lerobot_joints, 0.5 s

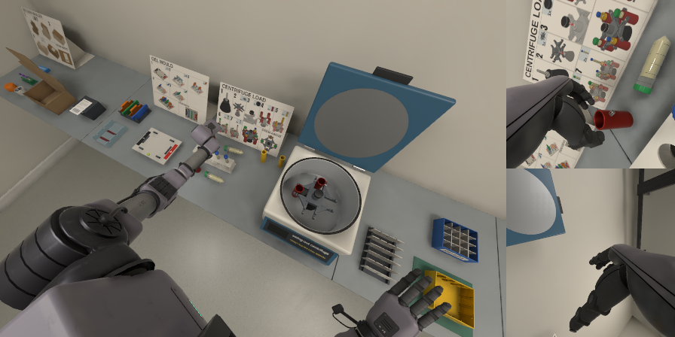R joints -34 17 140 92 20 -115, 414 -302 393, 87 -42 -24, 41 38 83, 96, tips 15 -12 123, 26 105 124, 5 106 125, -16 106 122, -40 102 103. L joints 11 28 58 -2 -33 0, 494 623 109, -4 50 -87, -100 -9 0, 53, tips 15 -13 124, 24 -80 125, 5 -81 125, -11 -40 66, -27 -38 59. Torso joints 618. Base. Camera 205 42 930, 32 29 -90, 68 -73 0
{"right_j1.pos": -34.4, "right_j2.pos": 17.2, "right_j3.pos": 140.4, "right_j4.pos": 91.6, "right_j5.pos": 20.0, "right_j6.pos": -114.6, "right_grip.pos": 100, "right_thumb_x.pos": 15.0, "right_thumb_y.pos": -12.1, "right_thumb_z.pos": 123.1, "right_index_x.pos": 25.9, "right_index_y.pos": 105.4, "right_index_z.pos": 124.4, "right_middle_x.pos": 5.0, "right_middle_y.pos": 106.4, "right_middle_z.pos": 125.3, "right_ring_x.pos": -16.1, "right_ring_y.pos": 106.2, "right_ring_z.pos": 121.7, "right_little_x.pos": -39.7, "right_little_y.pos": 102.0, "right_little_z.pos": 103.2, "left_j1.pos": 11.0, "left_j2.pos": 28.5, "left_j3.pos": 58.3, "left_j4.pos": -2.1, "left_j5.pos": -33.3, "left_j6.pos": -0.1, "left_grip.pos": 55, "left_thumb_x.pos": 15.1, "left_thumb_y.pos": -12.9, "left_thumb_z.pos": 123.9, "left_index_x.pos": 23.5, "left_index_y.pos": -80.3, "left_index_z.pos": 125.2, "left_middle_x.pos": 5.0, "left_middle_y.pos": -81.1, "left_middle_z.pos": 125.1, "left_ring_x.pos": -11.3, "left_ring_y.pos": -40.1, "left_ring_z.pos": 65.8, "left_little_x.pos": -27.1, "left_little_y.pos": -37.8, "left_little_z.pos": 59.3, "t1.pos": 618.3, "forward.pos": 0.0, "left.pos": 0.0, "turn_left.pos": 0.0}

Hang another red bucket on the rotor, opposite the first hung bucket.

{"right_j1.pos": -34.4, "right_j2.pos": 17.3, "right_j3.pos": 140.4, "right_j4.pos": 91.6, "right_j5.pos": 20.0, "right_j6.pos": -114.6, "right_grip.pos": 100, "right_thumb_x.pos": 15.0, "right_thumb_y.pos": -12.0, "right_thumb_z.pos": 123.1, "right_index_x.pos": 25.9, "right_index_y.pos": 105.4, "right_index_z.pos": 124.4, "right_middle_x.pos": 5.0, "right_middle_y.pos": 106.3, "right_middle_z.pos": 125.3, "right_ring_x.pos": -16.1, "right_ring_y.pos": 106.2, "right_ring_z.pos": 121.8, "right_little_x.pos": -39.7, "right_little_y.pos": 102.0, "right_little_z.pos": 103.2, "left_j1.pos": 14.7, "left_j2.pos": 27.1, "left_j3.pos": 48.6, "left_j4.pos": -3.1, "left_j5.pos": -27.1, "left_j6.pos": -1.2, "left_grip.pos": 50, "left_thumb_x.pos": 15.1, "left_thumb_y.pos": -15.6, "left_thumb_z.pos": 123.9, "left_index_x.pos": 23.5, "left_index_y.pos": -77.7, "left_index_z.pos": 125.2, "left_middle_x.pos": 5.0, "left_middle_y.pos": -78.5, "left_middle_z.pos": 125.1, "left_ring_x.pos": -11.3, "left_ring_y.pos": -40.1, "left_ring_z.pos": 66.7, "left_little_x.pos": -27.1, "left_little_y.pos": -36.8, "left_little_z.pos": 59.3, "t1.pos": 618.3, "forward.pos": 0.0, "left.pos": -0.2, "turn_left.pos": 0.0}
